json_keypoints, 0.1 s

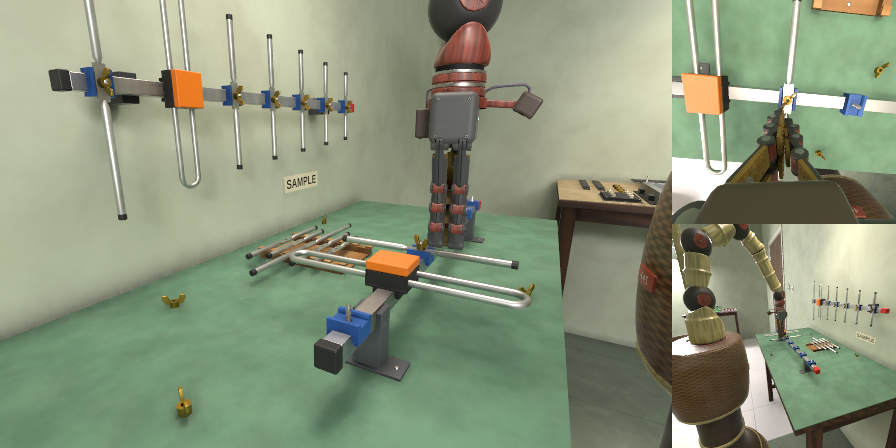R 481 177 106, 0 0 -100, 3 -100 0, 0. Base. Camera 428 668 246, 39 -88 -26, -92 -40 0
{"arm": {"points": [481.0, 176.6, 226.3, 480.9, 186.6, 106.3, 481.4, 166.6, 106.3]}, "base": [0.0, 0.0, 0.000]}

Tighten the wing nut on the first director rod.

{"arm": {"points": [511.5, 193.4, 227.2, 510.8, 204.0, 107.2, 513.6, 184.0, 107.2]}, "base": [0.2, 0.2, 0.000]}
